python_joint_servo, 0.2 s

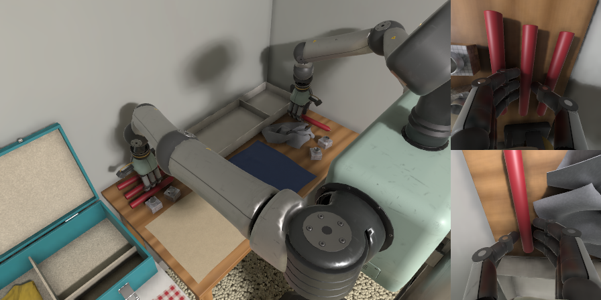R joints 96 49 -126 68 -65 6 23, 576 -508 22, -1 -16 -99, 4 99 -16, 24, tips 0 -21 145, 23 21 146, 0 21 146, -23 21 146. L joints 87 3 -128 30 -59 27 -52, 738 179 27, 12 0 -99, 99 0 12, 18, tips 0 17 144, 23 -18 146, 0 -18 146, -23 -18 146. Torso joints 709. Base. Camera -5 495 886, 53 -50 -69, -70 -71 -3
right.servo_j([1.669, 0.857, -2.190, 1.190, -1.140, 0.106, 0.404])
right.gripper.move(0.024)
right.move_thumb(0.000, -0.021, 0.145)
right.move_index(0.023, 0.021, 0.146)
right.move_middle(0.000, 0.021, 0.146)
right.move_ring(-0.023, 0.021, 0.146)
left.servo_j([1.525, 0.052, -2.235, 0.525, -1.037, 0.465, -0.910])
left.gripper.move(0.018)
left.move_thumb(0.000, 0.017, 0.144)
left.move_index(0.023, -0.018, 0.146)
left.move_middle(0.000, -0.018, 0.146)
left.move_ring(-0.023, -0.018, 0.146)
torso.move(0.709)
base.move(0.000, 0.000, 0.000)

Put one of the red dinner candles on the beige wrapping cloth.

right.servo_j([1.669, 0.856, -2.191, 1.188, -1.141, 0.107, 0.404])
right.gripper.move(0.022)
right.move_thumb(0.000, -0.019, 0.145)
right.move_index(0.023, 0.020, 0.146)
right.move_middle(0.000, 0.020, 0.146)
right.move_ring(-0.023, 0.020, 0.146)
left.servo_j([1.519, 0.053, -2.233, 0.526, -1.029, 0.457, -0.907])
left.gripper.move(0.012)
left.move_thumb(0.000, 0.012, 0.143)
left.move_index(0.023, -0.017, 0.146)
left.move_middle(0.000, -0.016, 0.145)
left.move_ring(-0.023, -0.016, 0.145)
